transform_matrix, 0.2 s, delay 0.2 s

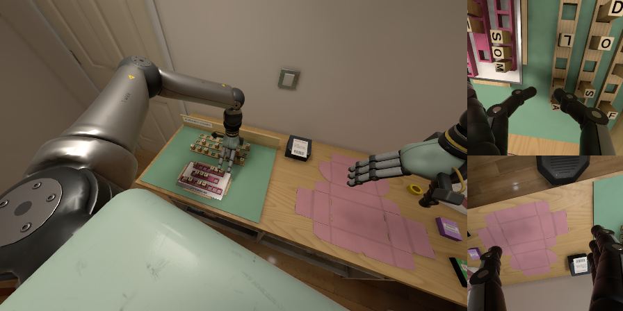R 437 -213 375, 0 0 -100, 0 100 0, 126, tips 0 -75 145, 23 74 147, 0 74 147, -23 74 147. L 535 268 88, -9 -1 -100, 98 15 -9, 24, tips 0 22 145, 23 -102 129, 0 -20 147, -23 -98 133. Base. Head 28 53. Camera 121 35 716, 53 28 -80, 47 -88 0
right matrix: -1.000 0.001 -0.002 0.437 0.001 1.000 0.000 -0.213 0.002 0.000 -1.000 0.375; gripper: 0.126; thumb: 0.000 -0.075 0.145; index: 0.023 0.074 0.147; middle: 0.000 0.074 0.147; ring: -0.023 0.074 0.147
left matrix: -0.147 0.985 -0.092 0.535 0.989 0.147 -0.007 0.268 0.007 -0.092 -0.996 0.088; gripper: 0.024; thumb: 0.000 0.022 0.145; index: 0.023 -0.102 0.129; middle: 0.000 -0.020 0.147; ring: -0.023 -0.098 0.133
base: 0.000 0.000 0.000
head: 0.488 0.919

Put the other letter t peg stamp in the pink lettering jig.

right matrix: -1.000 0.000 -0.003 0.437 0.000 1.000 0.001 -0.212 0.003 0.001 -1.000 0.375
left matrix: -0.146 0.985 -0.086 0.558 0.989 0.146 -0.006 0.262 0.006 -0.086 -0.996 0.072; index: 0.023 -0.102 0.130; middle: 0.000 -0.021 0.147; ring: -0.023 -0.102 0.129
